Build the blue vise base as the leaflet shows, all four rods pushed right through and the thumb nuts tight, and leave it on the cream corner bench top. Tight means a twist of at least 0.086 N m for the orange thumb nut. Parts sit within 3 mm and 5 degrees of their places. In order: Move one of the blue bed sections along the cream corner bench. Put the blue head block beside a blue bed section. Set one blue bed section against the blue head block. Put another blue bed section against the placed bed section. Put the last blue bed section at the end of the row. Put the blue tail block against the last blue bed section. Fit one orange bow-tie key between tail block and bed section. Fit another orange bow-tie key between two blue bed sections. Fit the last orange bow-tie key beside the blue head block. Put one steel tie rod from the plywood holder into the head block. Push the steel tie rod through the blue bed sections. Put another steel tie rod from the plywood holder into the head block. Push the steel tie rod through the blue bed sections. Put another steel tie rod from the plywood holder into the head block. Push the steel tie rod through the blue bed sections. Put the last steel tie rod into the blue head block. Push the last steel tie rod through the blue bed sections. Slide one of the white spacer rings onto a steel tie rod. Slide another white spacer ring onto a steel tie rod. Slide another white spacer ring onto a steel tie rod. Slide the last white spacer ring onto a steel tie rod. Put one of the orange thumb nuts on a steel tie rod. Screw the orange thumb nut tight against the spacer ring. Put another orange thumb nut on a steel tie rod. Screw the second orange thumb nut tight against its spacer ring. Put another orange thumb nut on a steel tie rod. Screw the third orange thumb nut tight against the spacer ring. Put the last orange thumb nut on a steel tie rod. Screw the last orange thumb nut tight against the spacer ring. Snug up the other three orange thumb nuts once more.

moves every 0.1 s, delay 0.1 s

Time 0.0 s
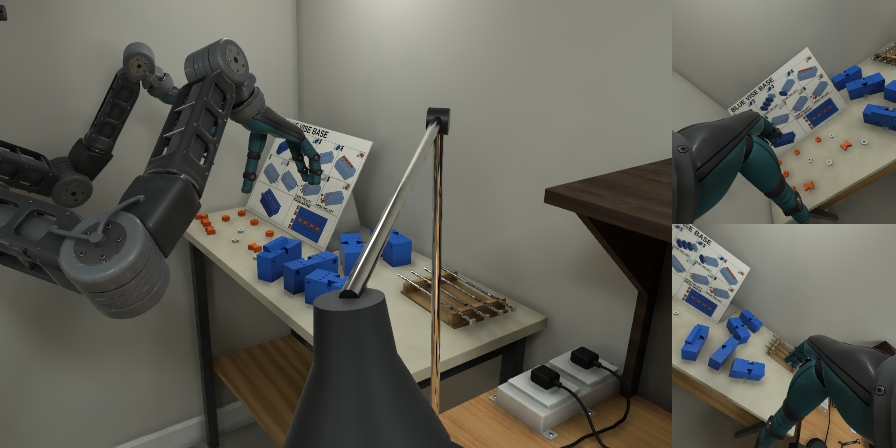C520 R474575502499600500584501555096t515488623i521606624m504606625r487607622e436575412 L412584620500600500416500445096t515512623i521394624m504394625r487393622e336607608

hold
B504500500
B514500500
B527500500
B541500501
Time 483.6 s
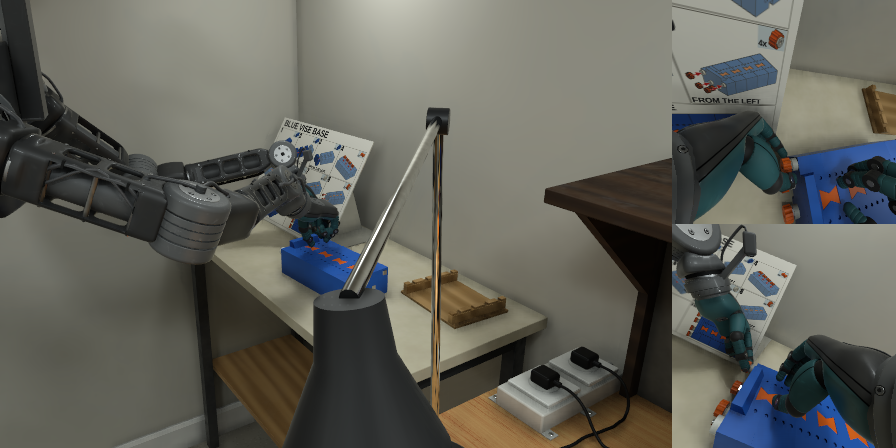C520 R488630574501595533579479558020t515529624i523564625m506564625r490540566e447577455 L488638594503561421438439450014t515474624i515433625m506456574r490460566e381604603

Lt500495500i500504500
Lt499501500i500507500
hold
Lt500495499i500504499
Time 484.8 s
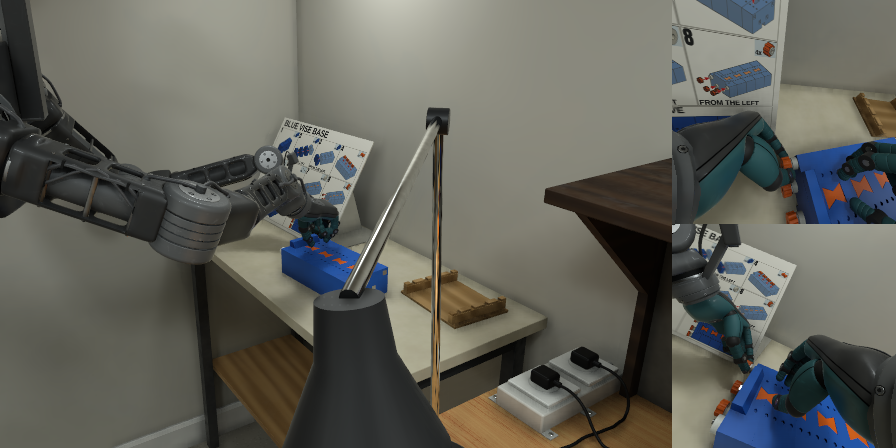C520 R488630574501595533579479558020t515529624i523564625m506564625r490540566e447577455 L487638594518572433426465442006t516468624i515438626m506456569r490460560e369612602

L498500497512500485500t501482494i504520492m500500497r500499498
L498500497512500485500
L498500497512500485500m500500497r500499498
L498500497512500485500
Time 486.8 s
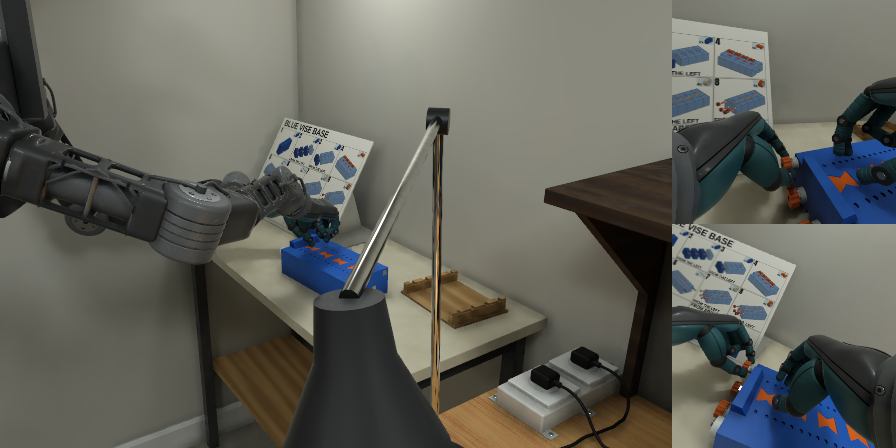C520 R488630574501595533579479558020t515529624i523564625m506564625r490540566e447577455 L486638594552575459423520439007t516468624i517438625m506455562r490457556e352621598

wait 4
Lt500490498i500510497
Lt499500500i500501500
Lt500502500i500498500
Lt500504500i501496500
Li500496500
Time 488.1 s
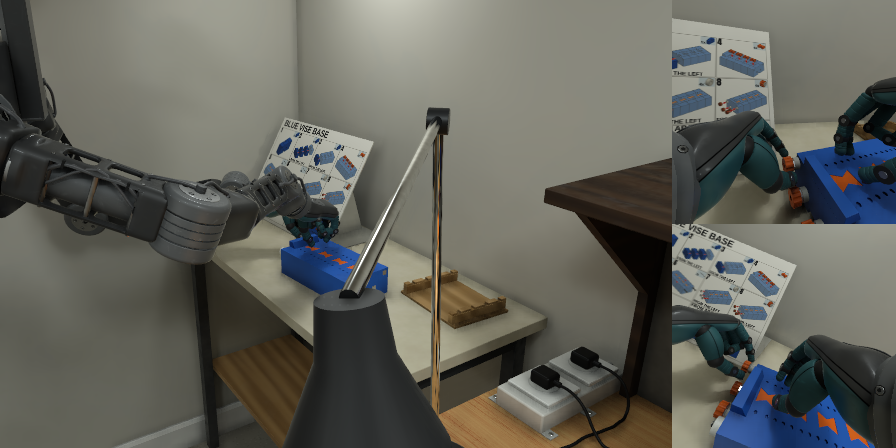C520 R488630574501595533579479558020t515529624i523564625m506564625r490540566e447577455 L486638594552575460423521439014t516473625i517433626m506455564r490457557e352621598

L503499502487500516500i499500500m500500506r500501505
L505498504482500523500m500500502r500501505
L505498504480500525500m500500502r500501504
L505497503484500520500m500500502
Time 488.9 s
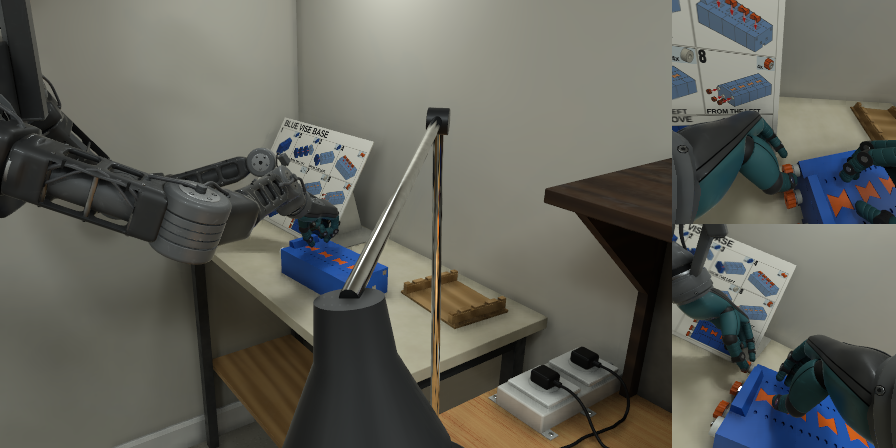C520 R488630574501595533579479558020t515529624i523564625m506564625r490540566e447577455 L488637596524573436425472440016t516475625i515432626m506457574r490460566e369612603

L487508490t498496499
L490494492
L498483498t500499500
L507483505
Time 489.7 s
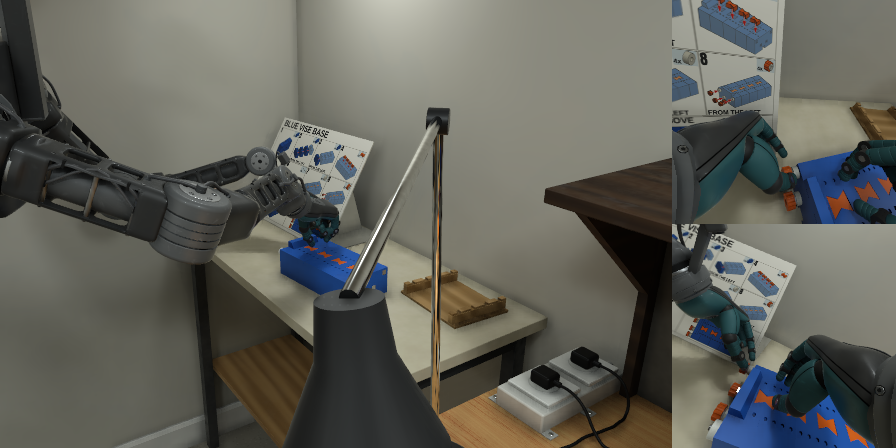C520 R489630574501595533579479558020t515529624i523564625m506564625r490540566e447577455 L488636596524574437425473440017t516476625i515432626m507456574r490460566e369612603

L487509489
L489494491
L497483498
L506483505
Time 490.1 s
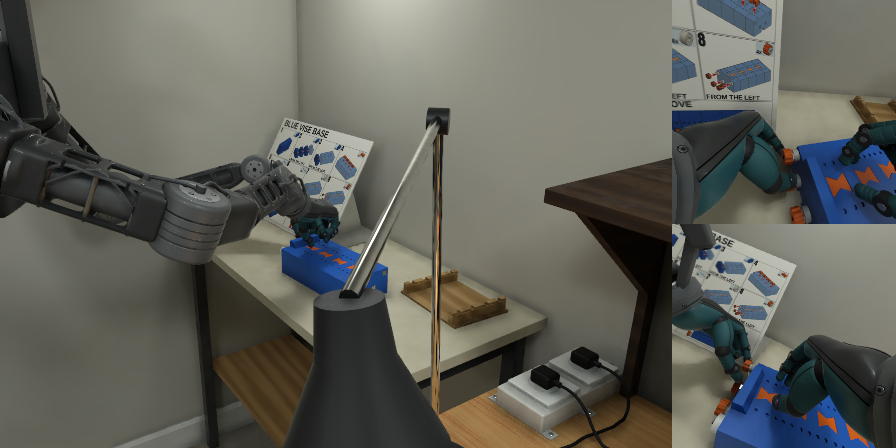C520 R488630574501595533579479558020t515529624i523564625m506564625r490540566e447577455 L484639593524574437425473440016t515474625i515431626m507456574r490460566e365615601

L513492510i500503499
L510508509
L503517502
L494517495t499499500
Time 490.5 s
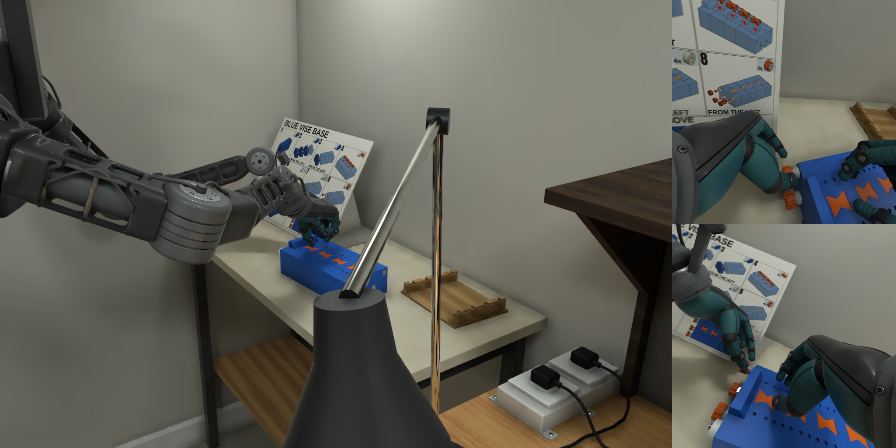C520 R488630574501595533579479558020t515529624i523564625m506564625r490540566e447577455 L488637596524574436425473440018t516477625i515433625m507456574r490460566e368612602

L487509490i500499500
L489494491
L497483498
L506484505i500501500
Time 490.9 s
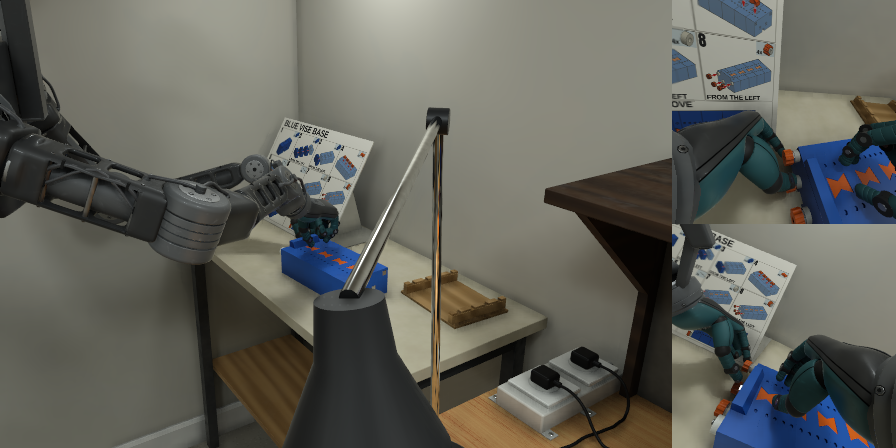C520 R488630574501595533579479558020t515529624i523564625m506564625r490540566e447577455 L484639593524574437425473440016t515474625i515431625m507456574r490460566e365615601

L513492510i500503500
L510508508
L503517502
L494517495
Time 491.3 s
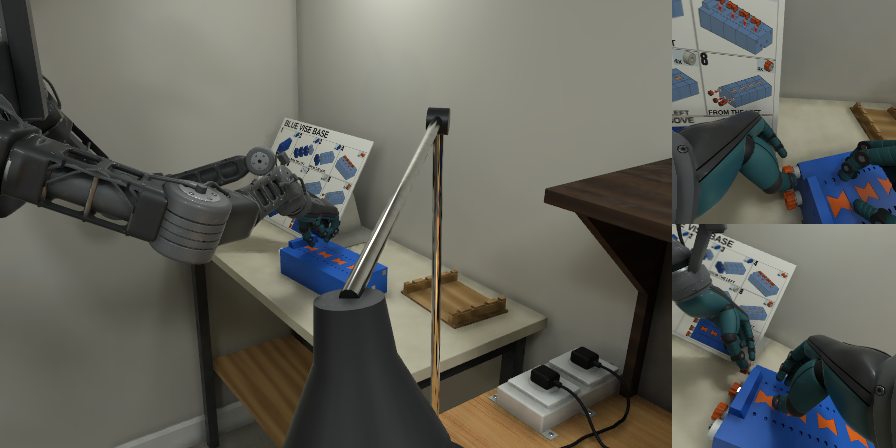C520 R489630574501595533579479558020t515529624i523564625m506564625r490540566e447577455 L488636596524574437425473440017t515475625i515432626m507456574r490460566e369612602

L487509490
L489494491e490503503
L497483498e500497506
L507483506
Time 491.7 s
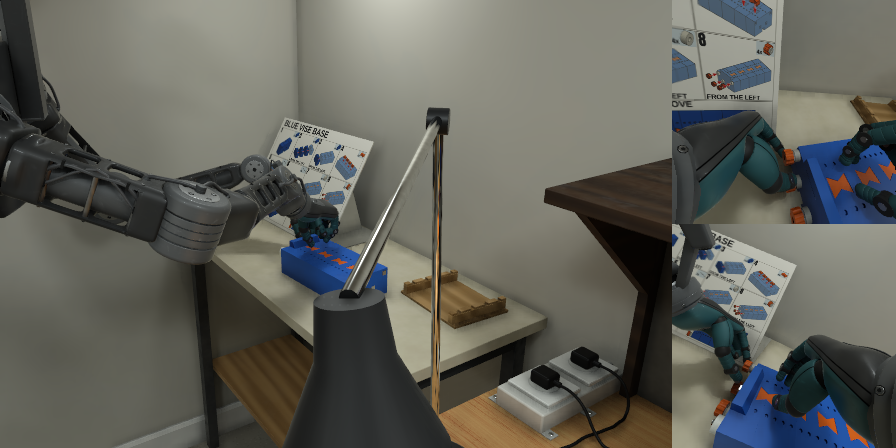C520 R488630574501595533579479558020t515529624i523564625m506564625r490540566e447577455 L484639593524574437425472440016t515474625i515430626m507456574r490460566e365614602

L513493510
L510508508
L502517502
L494517496
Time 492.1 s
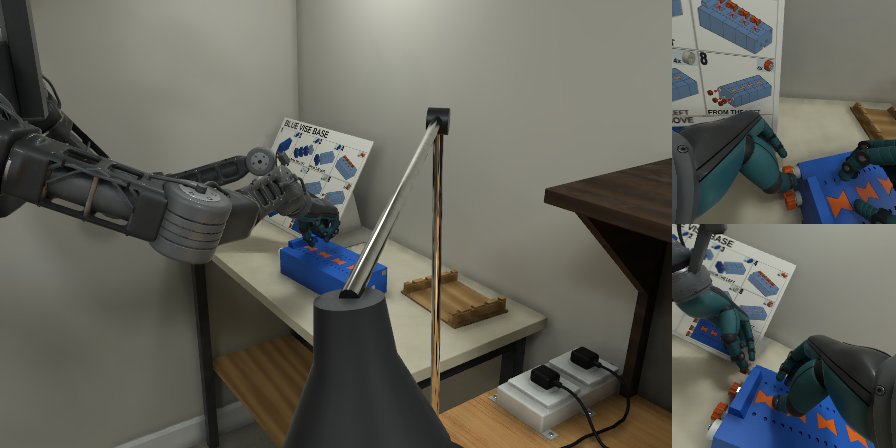C520 R488630574501595533579479558020t515529624i523564625m506564625r490540566e447577455 L488637596524574436425473440018t516477625i515432626m507456574r490460566e368612603

L487509490
L489494491t499497499
L497483498t500499500
L506484505
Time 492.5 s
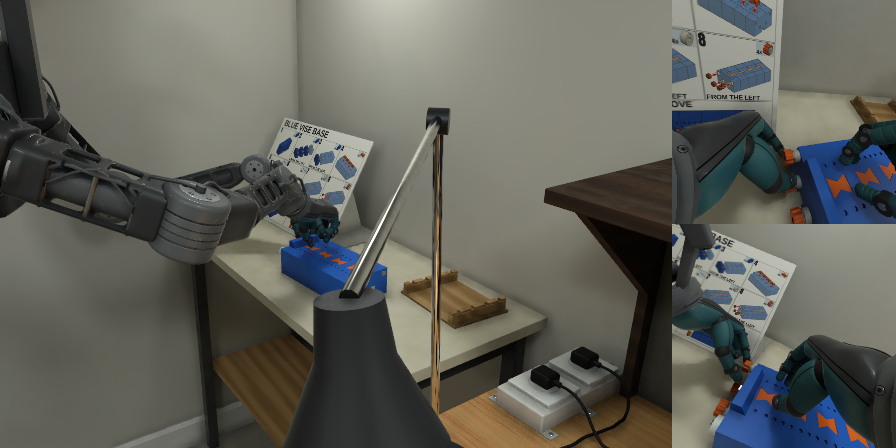C520 R488630574501595533579479558020t515529624i523564625m506564625r490540566e447577455 L484639593524574437425473440016t515474625i515431626m507456574r490460566e365614602

L513492510
L510507508
L503517502
L494517496
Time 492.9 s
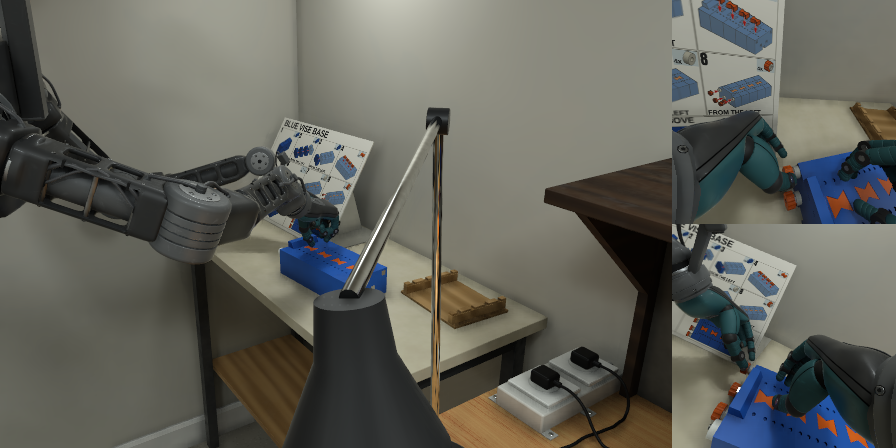C520 R489630574501595533579479558020t515529624i523564625m506564625r490540566e447577455 L488636596524574437425473440016t515475625i515432626m507456574r490460566e369612603

L487509490t499497499
L489494491t499498499
L497484498
L504485503
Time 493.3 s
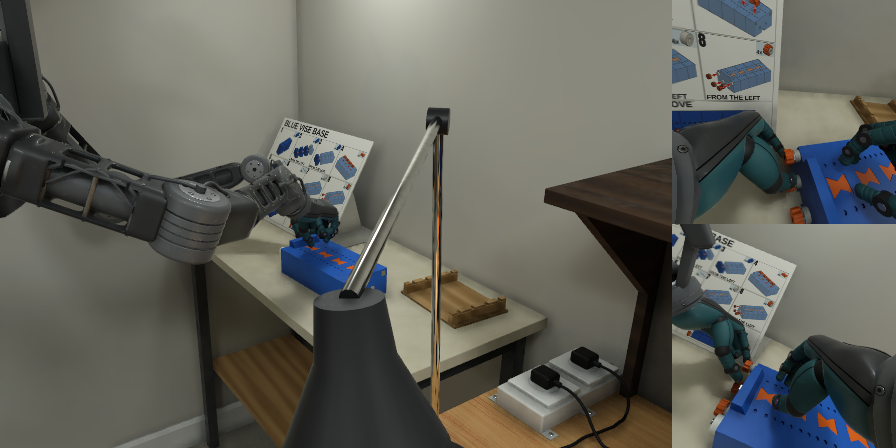C520 R488630574501595533579479558020t515529624i523564625m506564625r490540566e447577455 L484639593524574437425473440015t515474624i515431626m507456574r490460566e365614602

L507496505
L504507504
hold
hold
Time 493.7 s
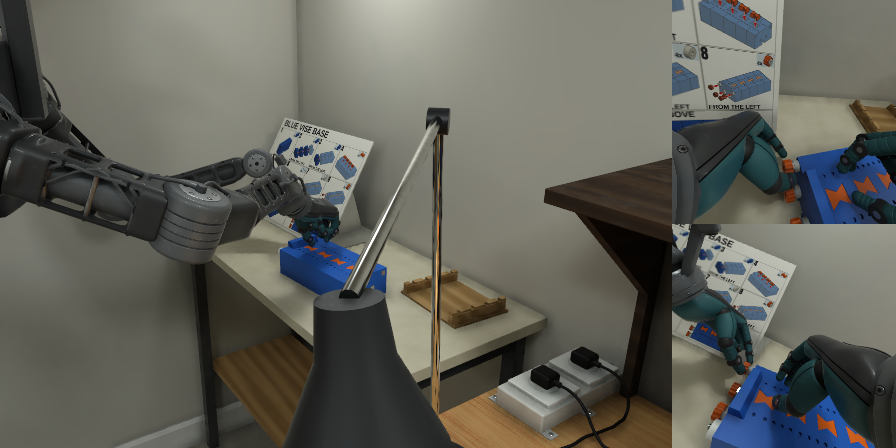C520 R488630574501595533579479558020t515529624i523564625m506564625r490540566e447577455 L486637594524574437425473440015t515474624i515432626m507456574r490460566e367613602

hold
hold
hold
L504498502500500501500
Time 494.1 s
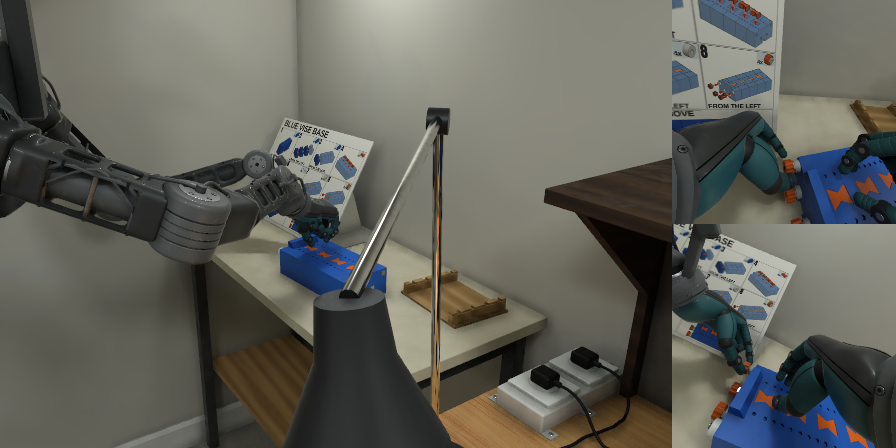C520 R488630574501595533579479558020t515529624i523564625m506564625r490540566e447577455 L486637594524574437425473440015t515474624i515432626m507456574r490460566e367613602

L507497503
L505505501
L498516497
L490512492t501498500
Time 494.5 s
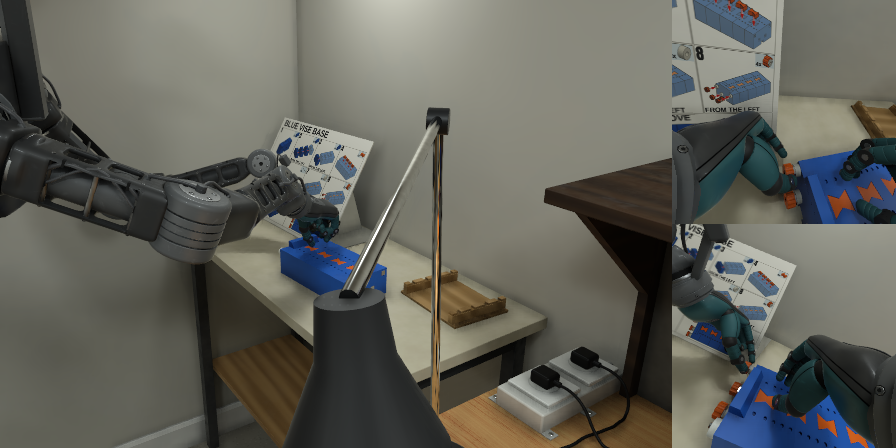C520 R488630574501595533579479558020t515529624i523564625m506564625r490540566e447577455 L488639595523574437425472440018t515476624i515432626m507456574r490460566e368613602

L486501489t500497500
L493487494t500499500
L502483502
L511487508
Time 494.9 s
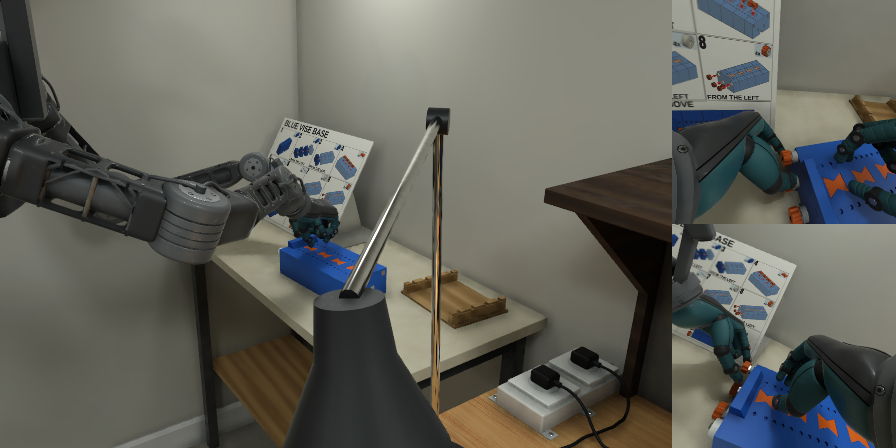C520 R488630574501595533579479558020t515529624i523564625m506564625r490540566e447577455 L484637592523574437425472440016t515474624i514430626m507456574r490460566e365614601

L513500510
L506513505
L498519499
L490514493
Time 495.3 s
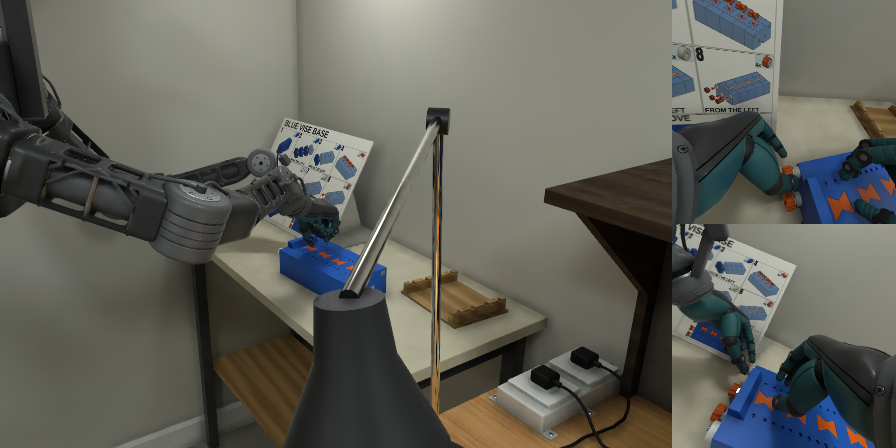C520 R488630574501595533579479558020t515529624i523564625m506564625r490540566e447577455 L488638595523574436425472440019t516478625i515432626m507456574r490460566e369612602

L487502489
L493487494
L501482501
L510487508
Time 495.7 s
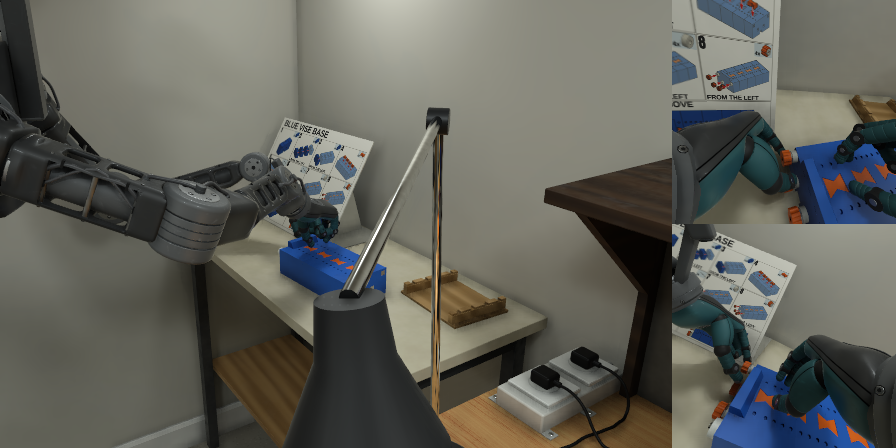C520 R488630574501595533579479558020t515529624i523564625m506564625r490540566e447577455 L484638592523574437425472440017t515474624i514430626m507456574r490460566e365614601

L513500511
L507513506
L498518498
L490514492
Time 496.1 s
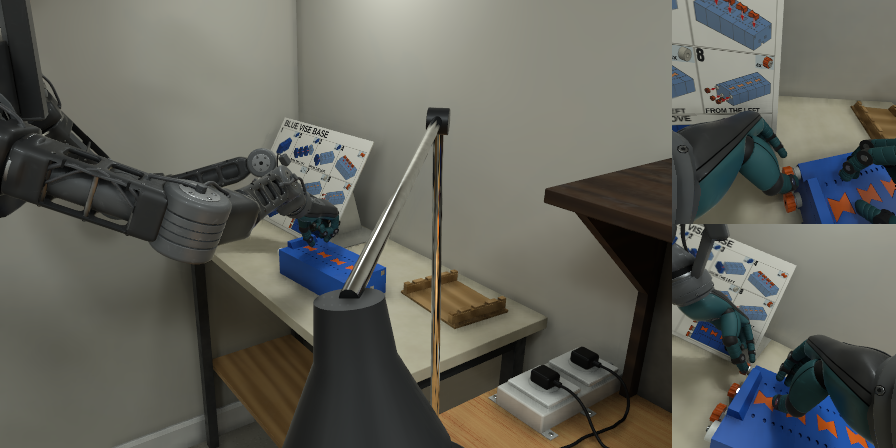C520 R488630574501595533579479558020t515529624i523564625m506564625r490540566e447577455 L488637595523574436425472440019t517478625i515432626m507456574r490460566e369612602

L486504489t497494499
L493489494
L502482501t500499500
L510487508t500501500
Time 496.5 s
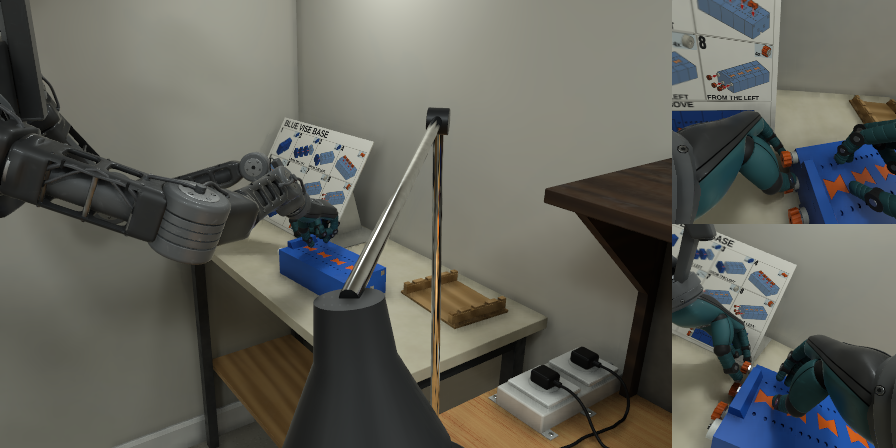C520 R488630574501595533579479558020t515529624i523564625m506564625r490540566e447577455 L484637592523574437425472440015t515473624i515430626m507456574r490460566e365614601

L512500510
L507513505
L499519498
L490515492t499496500
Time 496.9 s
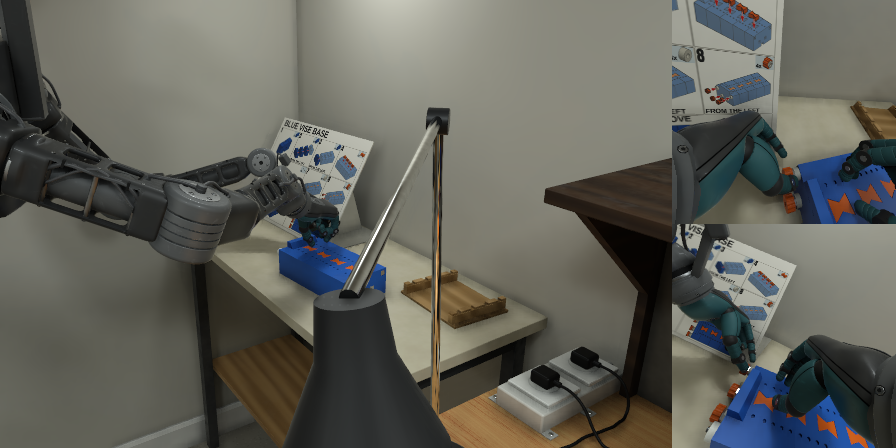C520 R488630574501595533579479558020t515529624i523564625m506564625r490540566e447577455 L488637595523574436425472440020t517479625i515432626m507456574r490460566e369612602

L486505488t498494500
L492488494
L501482501t500499500
L507489505
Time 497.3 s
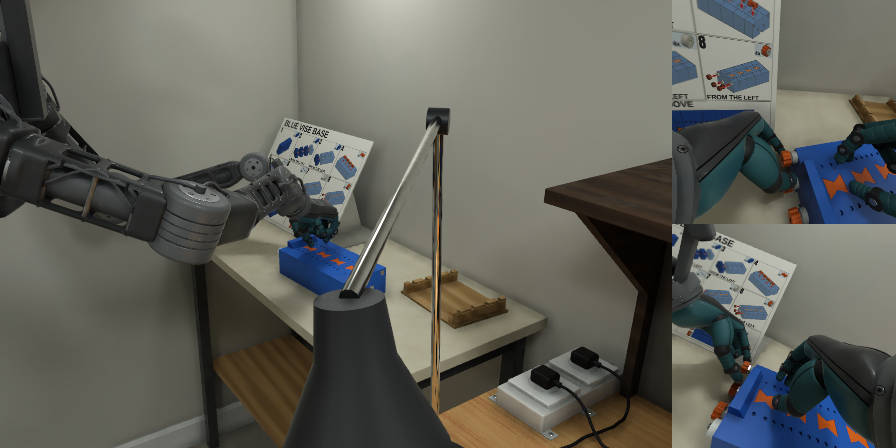C520 R488630574501595533579479558020t515529624i523564625m506564625r490540566e447577455 L484637592523574437425472440015t515474625i515430626m507456574r490460566e365615601

L506503504t500501500
L502508502
hold
hold
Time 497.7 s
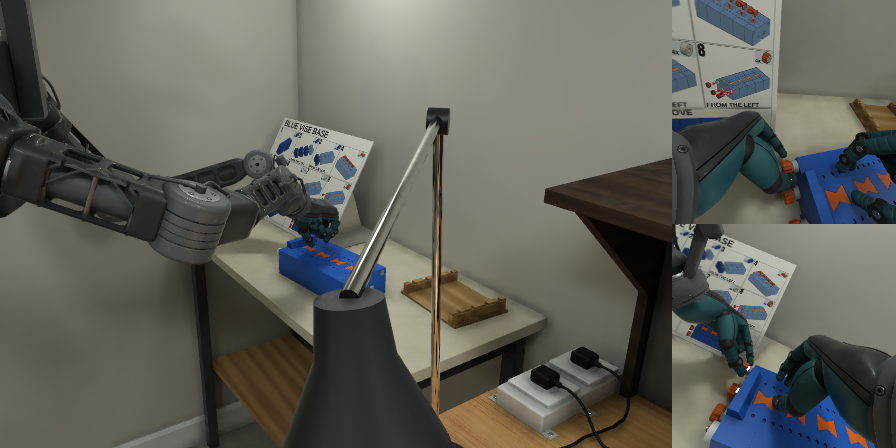C520 R488630574501595533579479558020t515529624i523564625m506564625r490540566e447577455 L486637594523574437425472440015t515474625i515432626m507456574r490460566e367613602

hold
hold
L500501500495500506500
L500502501489500513500
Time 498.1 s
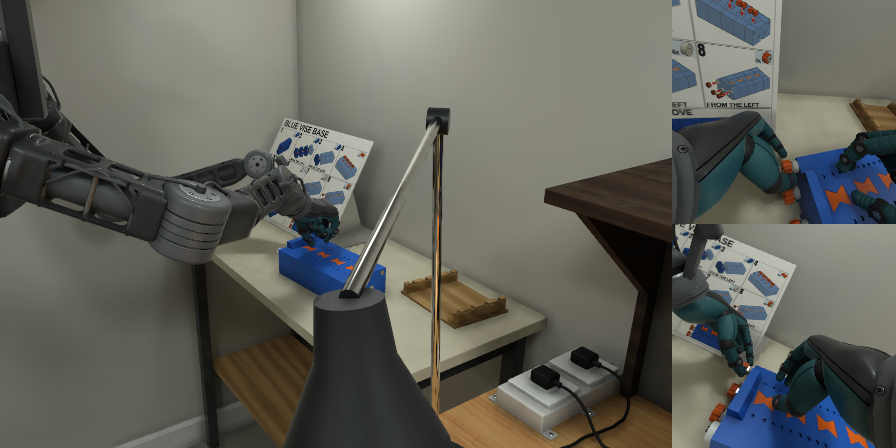C520 R488630574501595533579479558020t515529624i523564625m506564625r490540566e447577455 L486638594521573435426468441015t515474625i515432626m507456574r490460566e368613602

L501501502487500516500
L500502501488499515500
L499502501492499509500
Lt500494500i500506500
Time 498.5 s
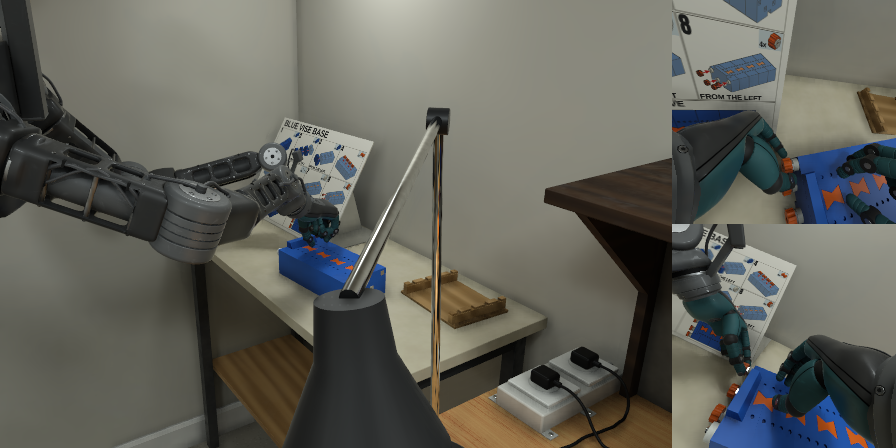C520 R489630574501595533579479558020t515529624i523564625m506564625r490540566e447577455 L486638594508564424435446447015t515474625i515432626m507456574r490460566e375608602

hold
Lt500494500i501507500
L501500500501500500500t500499500
Lt501492498i502509498m500500499r500500499
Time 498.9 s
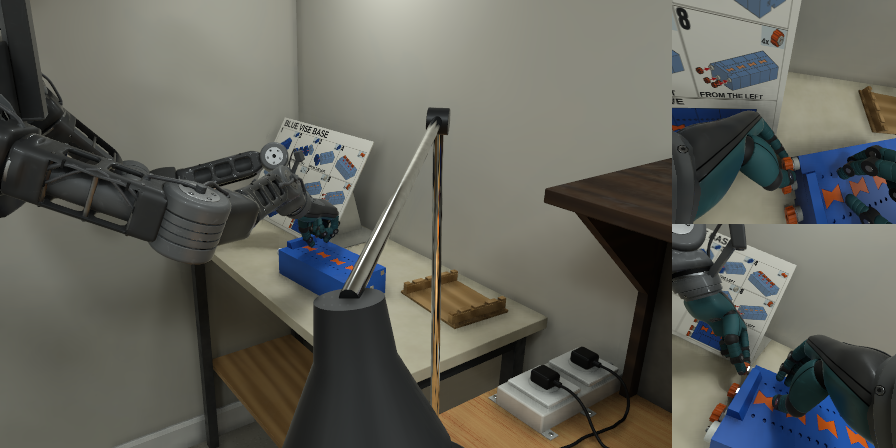C520 R488630574501595533579479558020t515529624i523564625m506564625r490540566e447577455 L485638594508564423435445448009t515470625i515437626m507456574r490460566e376607602

L500500499t501484495i502515495m500500497r500500497
Lt502478492i503520492
Lm500500497r500500497
Lt502480493m500500497r500500497
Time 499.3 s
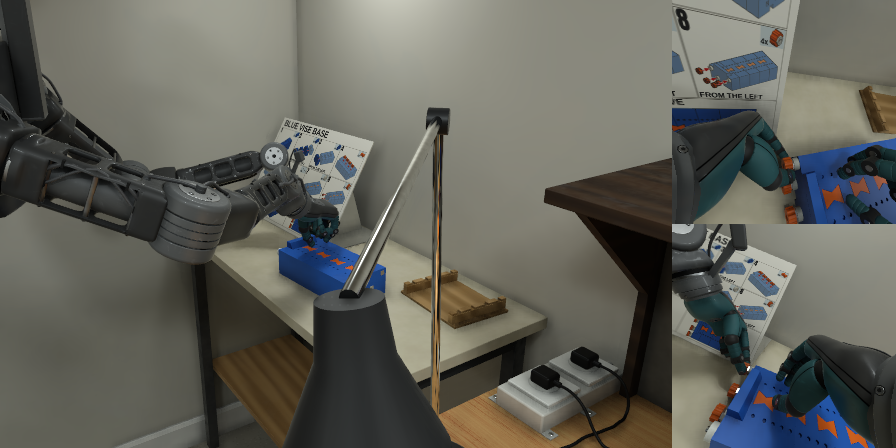C520 R488630574501595533579479558020t515529624i523564625m506564625r490540566e447577455 L485638594508564424435445447006t515468624i515439626m507456571r490460563e376608602

L500500500501500499500m500500497r500500497
L499499499505500493500m500500497r500500497
L498499499510500488500
L497499499512500485500m500500497r500499497e476513503
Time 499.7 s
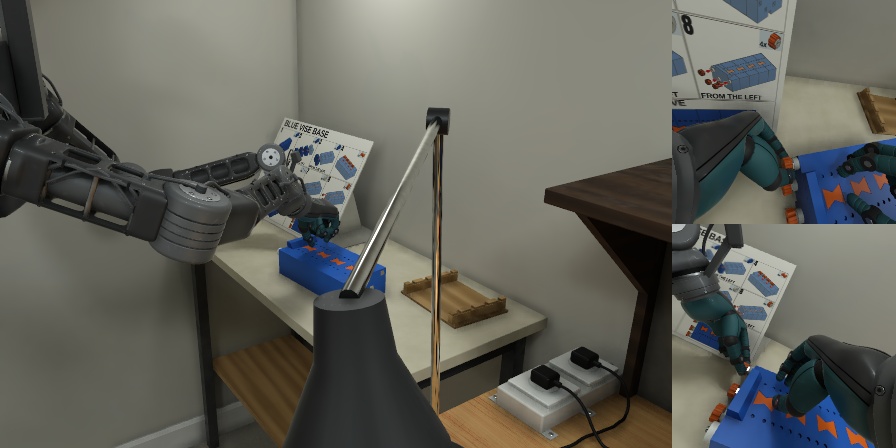C520 R488630574501595533579479558020t515529624i523564625m506564625r490540566e447577455 L485638594512567427432452445006t515468624i515439626m507456568r490460559e374609602

L498499499512500485500
L498499499512500485500t502481493m500500497
L498499499512500485500m500500497r500499499
L497500499513500485500
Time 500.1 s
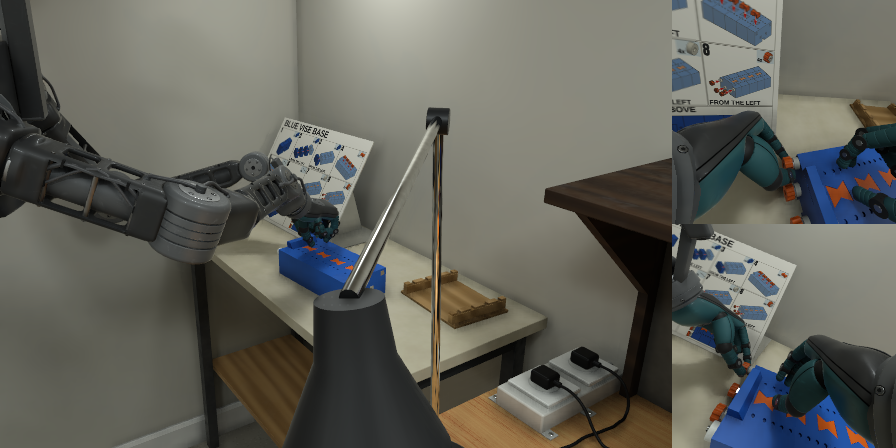C520 R488630574501595533579479558020t515529624i523564625m506564625r490540566e447577455 L485638593528575440424479438006t516468624i515438626m507456564r490459557e365614602

L497500499513500485500
L498500499512500485500t500482494m500499500r499499499
L498500500511500486500
L498500500507500491500
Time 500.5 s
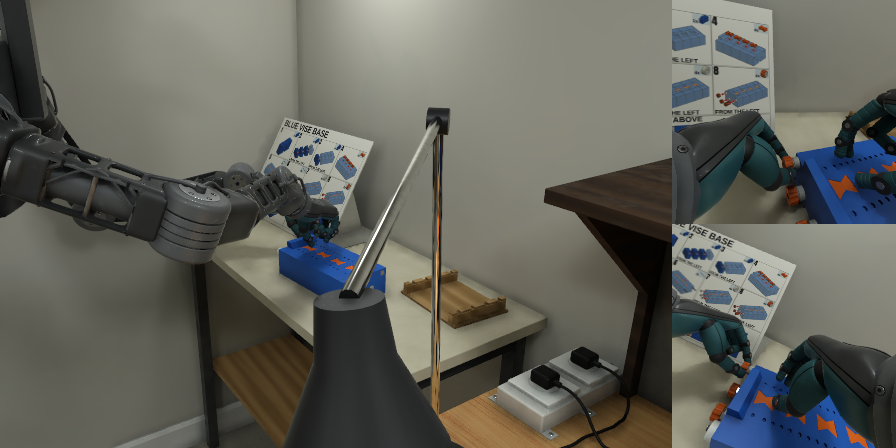C520 R488630574501595533579479558020t515529624i523564625m506564625r490540566e447577455 L485638593544577454422507437006t517467624i515438626m507455563r490457556e355619600

L499500501503500496500
hold
L500499501
Lt499487496i503516494
Lt500496499i501506499
Lt500501500i500499500
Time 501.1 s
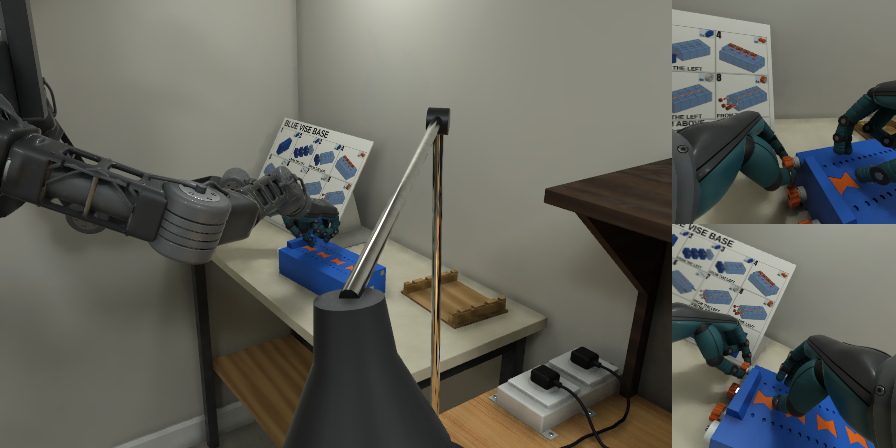C520 R488630574501595533579479558020t515529624i523564625m506564625r490540566e447577455 L485638593549576457423514438007t517468624i515437626m507455563r489457556e352620599

Lt500503500i499497500
Lt500505500i500495500
Lt499505500i500495499m500502503r500502504
L500501500t498504500i500497499m500501504r500501505
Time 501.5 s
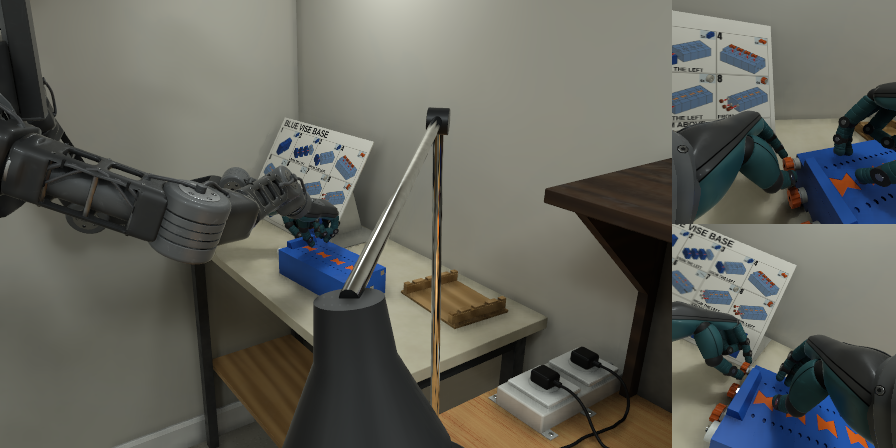C520 R488630574501595533579479558020t515529624i523564625m506564625r490540566e447577455 L485637594549576457423514438013t517472624i515433626m507455563r489457556e352620599

Lt498501500m499502508r500500506
Lm499501507r501501506
Li500501500m500500503
Lm500500502r500501503
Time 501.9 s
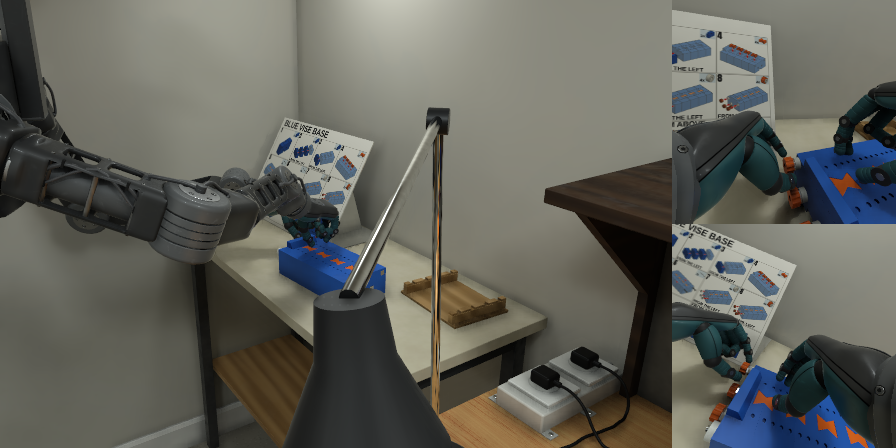C520 R488630574501595533579479558020t515529624i523564625m506564625r490540566e447577455 L485638594549576457423514438015t515474624i515431625m506457571r490459564e352620599

Lm500500502
hold
Lm500499502
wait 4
L502500501493500509500
L503500502485500518500
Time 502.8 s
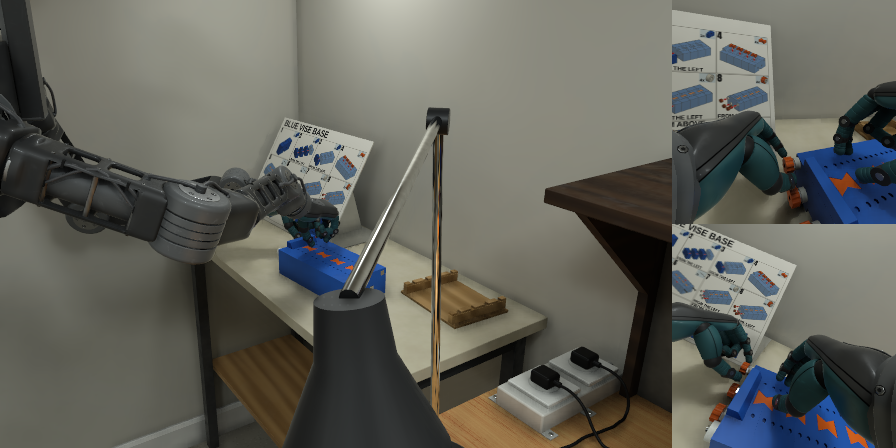C520 R488630574501595533579479558020t515529624i523564625m506564625r490540566e447577455 L485638594549576457423514438015t515474624i515432625m506457574r490459566e352620599

L505497503482500522500
L505498502483500521500
L506497503489500513500
L507496505
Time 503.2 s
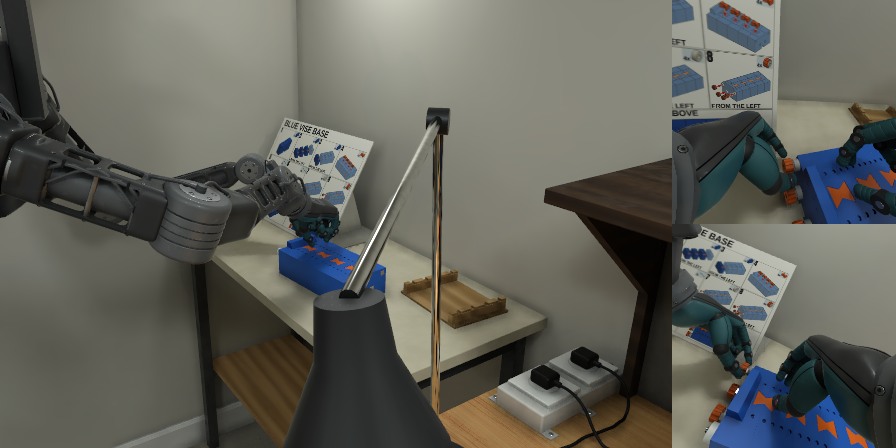C520 R488630574501595533579479558020t515529624i523564625m506564625r490540566e447577455 L486637594525574438425475439015t515474624i515432625m506457574r490459566e366613602

L503506504500500501500
L498515499
L490513493
L486504489t497495500
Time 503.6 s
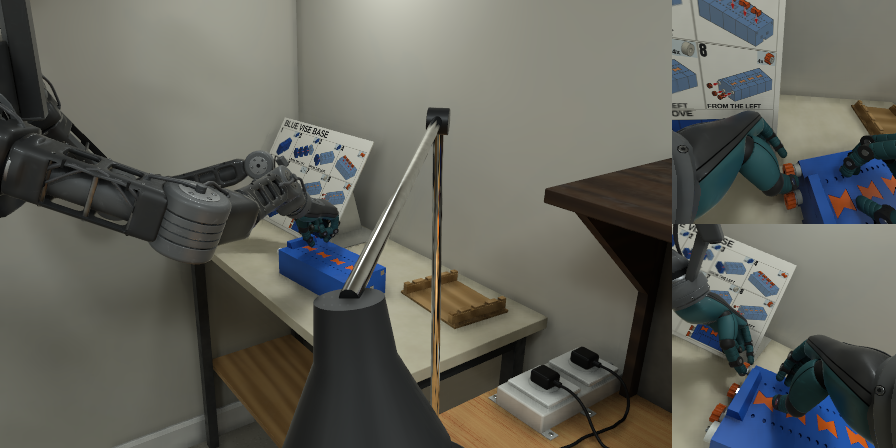C520 R488630574501595533579479558020t515529624i523564625m506564625r490540566e447577455 L487638595524574437425473440019t517478625i515432625m506457574r490459566e367613602

L493488493t499498500
L502482502
L511487508
L513499510
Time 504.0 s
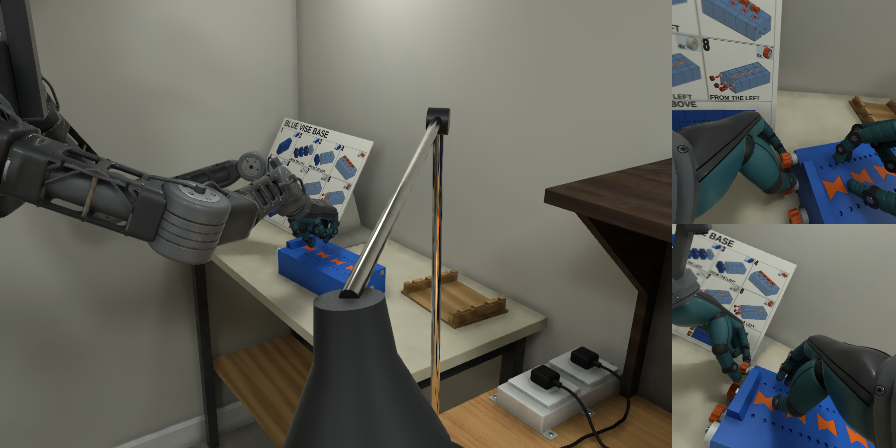C520 R488630574501595533579479558020t515529624i523564625m506564625r490540566e447577455 L484636592524574437425473439015t515474624i515431625m506457574r490459566e365614602

L506513505
L498518499
L490515493
L486506489t496494499
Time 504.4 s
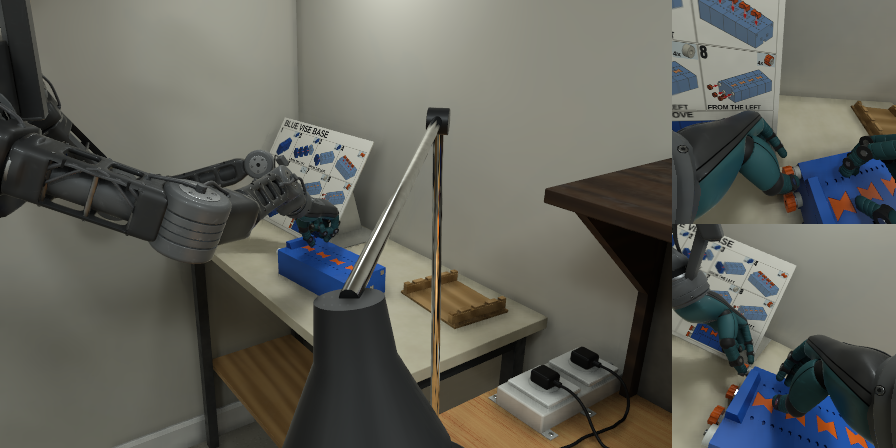C520 R488630574501594533579479558020t515529624i523564625m506564625r490540566e447577455 L487638595524573437425473440020t518479625i515432625m506457574r490459566e367613602

L492490493
L502482501t500499500
L511488508
L513500510
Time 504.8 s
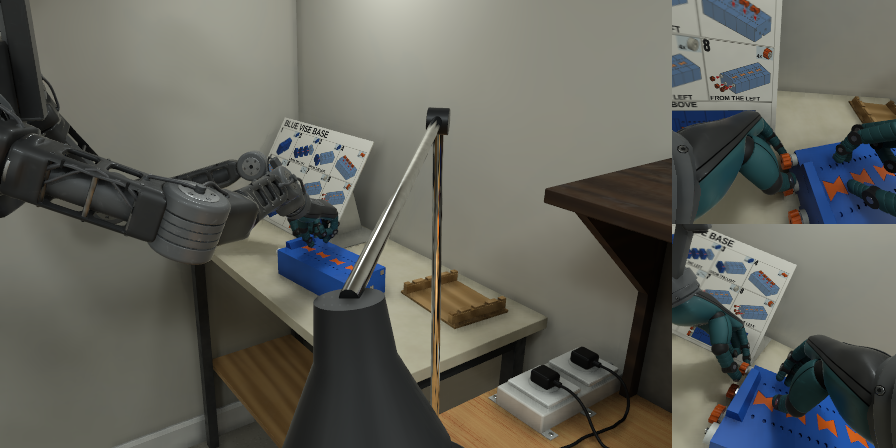C520 R488630574501595533579479558020t515529624i523564625m506564625r490540566e447577455 L484636592524574437425473439015t514473624i515431625m506457574r490459566e365614602

L506513506t500501500
L498518499
L490515492t499497499
L486506488t496494499
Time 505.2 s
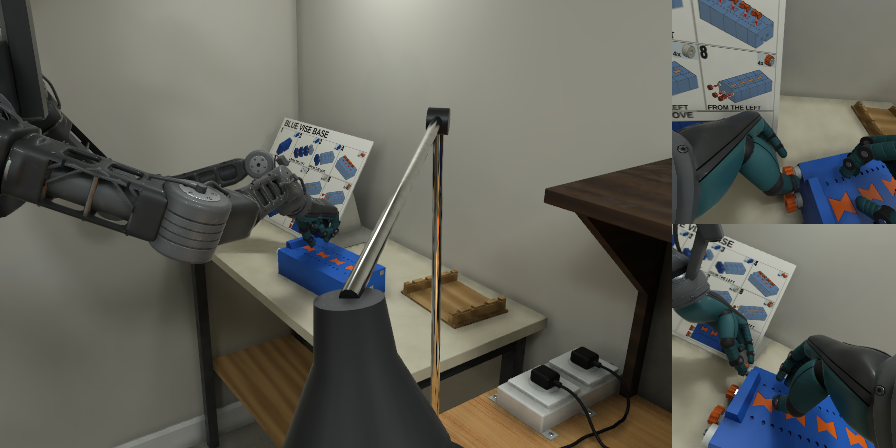C520 R488630574501594533579479558020t515529624i523564625m506564625r490540566e447577455 L486639594524574437425473440020t518480625i515432625m506457574r490459566e366614602

L492490493
L501482502t500499500
L506490506
L506502505
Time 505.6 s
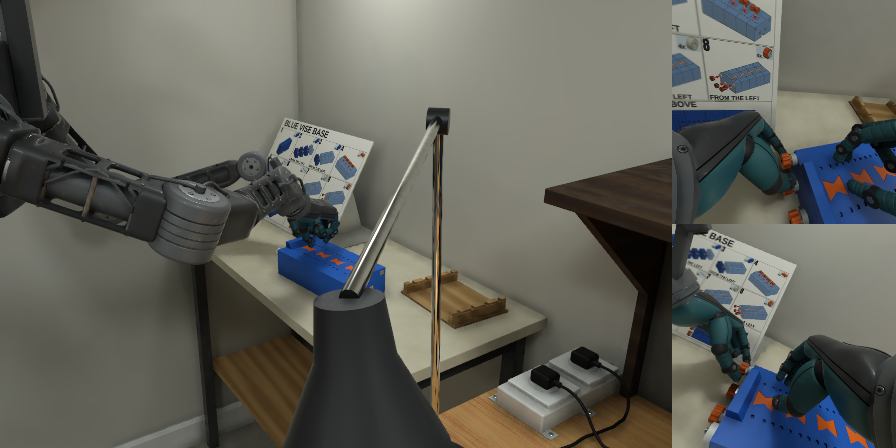C520 R488630574501595533579479558020t515529624i523564625m506564625r490540566e447577455 L484635593524574437425473439015t515474624i515432625m506457574r490459566e365614602

L502507502
hold
hold
hold
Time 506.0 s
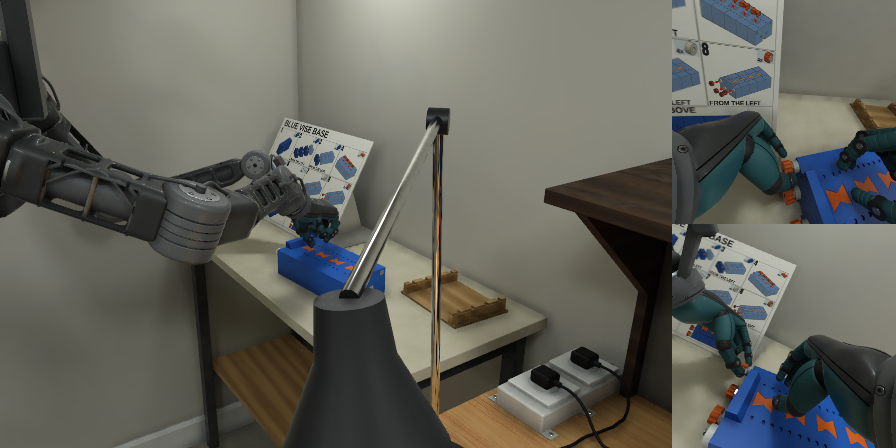C520 R488630574501595533579479558020t515529624i523564625m506564625r490540566e447577455 L485637594524574437425473439015t515474624i515432625m506457574r490459566e366614602

L500502500494499507500
L500503500489499513500
L501502501487499516500
L500503500487499516500
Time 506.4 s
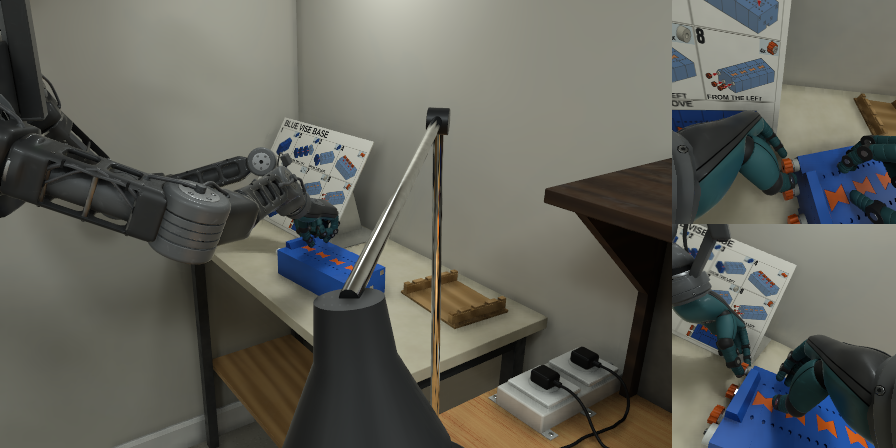C520 R488630574501595533579479558020t515529624i523564625m506564625r490540566e447577455 L485638593516569430430458442015t515474624i515432625m506457574r490459566e369612602

L499502500492500510500
Lt500496500i500504500
hold
Lt500496500i500504500
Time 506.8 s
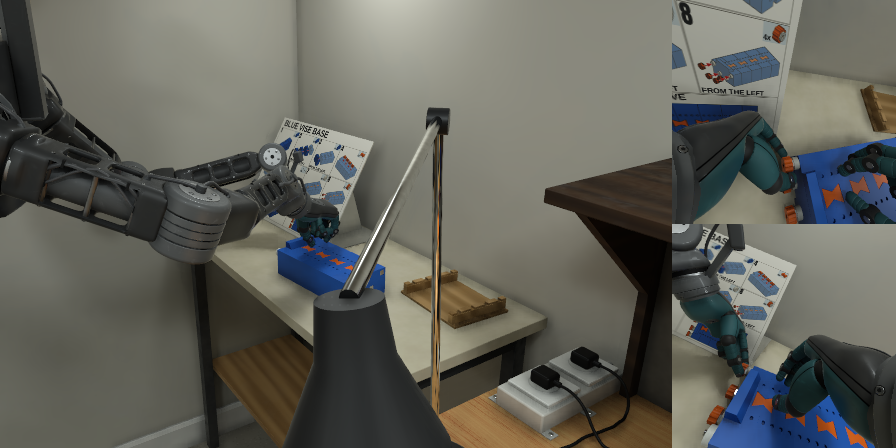C520 R488630574501595533579479558020t515529624i523564625m506564625r490540566e447577455 L484638593508564423436444447011t515471624i515435625m506457574r490459566e375608602

Lt499496500i500504500
L501501500501500499500t499501500i500504500
Lt500502500i501505500
Lt501492498i501506498m500500499
Lt502483496i502511496m500500497r500500497
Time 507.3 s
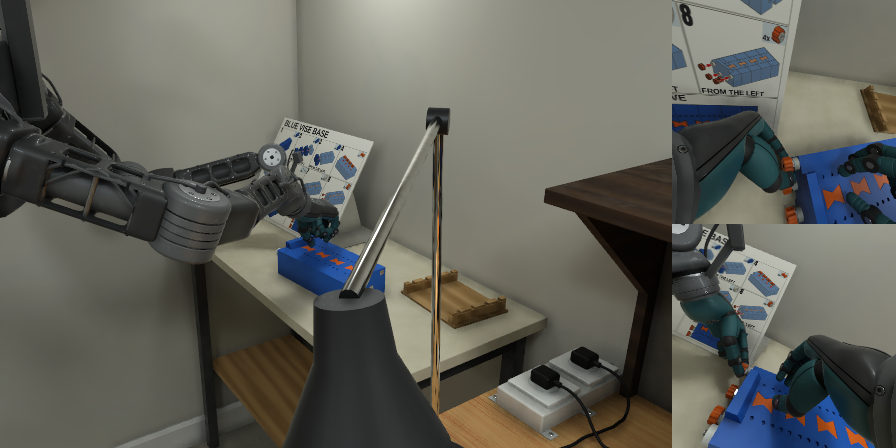C520 R488630574501595533579479558020t515529624i523564625m506564625r490540566e447577455 L485639593509564424436445446010t515472624i516439626m506457574r490459566e375608602

Lt502477493i503517493
L500500500501500499500t502479493m500500497r500500497
L499499500505500494500t502479493m500500497r500500497
L498499499509500489500i502518493m500500497
